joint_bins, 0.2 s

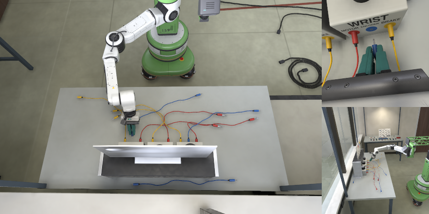R joints 57 91 -98 67 -94 49 14, 1007 -220 68, 57 -2 -82, -3 -100 0, 10. Torso joints 294. Base. Camera 1329 -16 1181, -39 -3 -92, 1 100 -4

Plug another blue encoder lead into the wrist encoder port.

121 124 128 116 130 127 121 0 128 128 128 128
